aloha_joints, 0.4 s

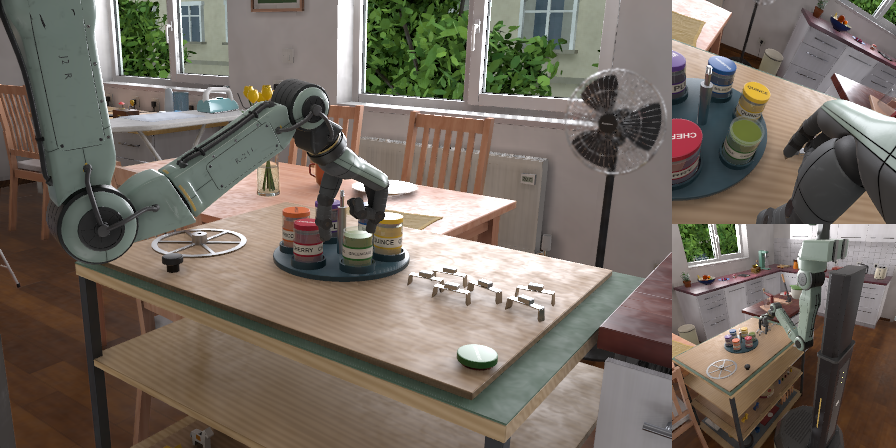R joints 15 -2 122 6 -82 6, 541 -74 132, 5 15 -99, 95 -30 0, 48, tips 19 10 149, 20 102 150, 8 52 89, -13 48 80. Torso joints 772. Base. Camera -305 -811 457, 71 65 -27, 67 -74 1
[0.266, -0.034, 2.127, 0.101, -1.435, 0.112, 0.42, 0.019, 0.010, 0.149, 0.020, 0.102, 0.150, 0.008, 0.052, 0.089, -0.013, 0.048, 0.080, 0.772, 0.000, 0.000, 0.000]

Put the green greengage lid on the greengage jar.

[0.475, -0.031, 2.078, 0.117, -1.402, -0.004, 0.42, 0.019, 0.010, 0.149, 0.020, 0.102, 0.150, 0.008, 0.052, 0.088, -0.013, 0.048, 0.080, 0.772, 0.000, 0.000, 0.000]
